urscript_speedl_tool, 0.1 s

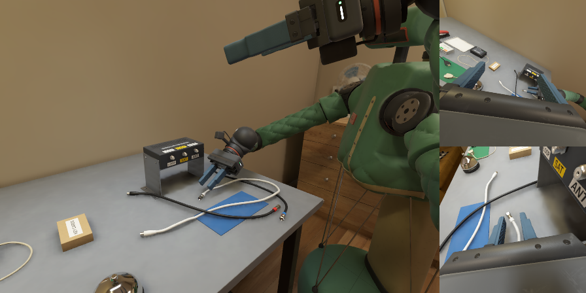R -34 346 665, -60 51 -61, -71 0 70, 30. L 46 -22 339, -82 31 47, 46 -12 88, 110. Camera 383, 1 32 95, 100 -2 0

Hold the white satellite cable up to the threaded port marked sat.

speedl(in_tool([-0.021, 0.003, 0.015, 0.00, 0.00, 0.00]), a=5) # right
rq_move(185) # right
speedl(in_tool([0.000, 0.000, 0.000, 0.00, 0.00, 0.00]), a=5) # left
rq_move(0) # left
